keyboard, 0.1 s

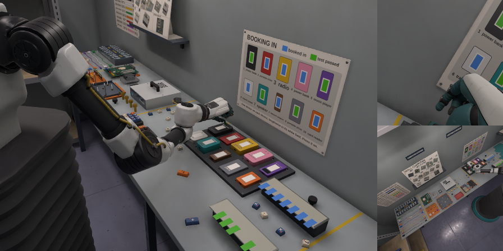R 148 559 1074, 47 76 45, 67 -64 38, 9, tips 15 29 124, 16 64 125, 6 44 75, -10 40 66, -22 39 60. Base. Camera 634, 0 49 87, 100 -1 0

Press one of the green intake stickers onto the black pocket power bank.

> a2 f2 s2 k2 j3
